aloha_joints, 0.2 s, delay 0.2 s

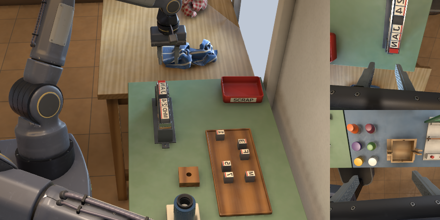R joints 29 2 2 86 -18 83 -26, 346 -459 1128, 0 0 -100, 0 -100 0, 110. L joints 40 28 15 83 -28 63 -109, 454 473 953, 1 0 -100, -100 7 0, 42. Torso joints 521. Base. Camera 271 -749 1912, 10 71 -69, 99 -14 0
[0.690, 0.491, 0.263, 1.447, -0.492, 1.096, -1.905, 0.38, 0.504, 0.027, 0.030, 1.504, -0.313, 1.453, -0.462, 1.00, 0.521, 0.000, 0.000, 0.000]

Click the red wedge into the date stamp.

[0.655, 0.554, 0.268, 1.267, -0.487, 1.218, -1.932, 0.38, 0.504, 0.026, 0.030, 1.504, -0.313, 1.453, -0.462, 1.00, 0.521, 0.000, 0.000, 0.000]
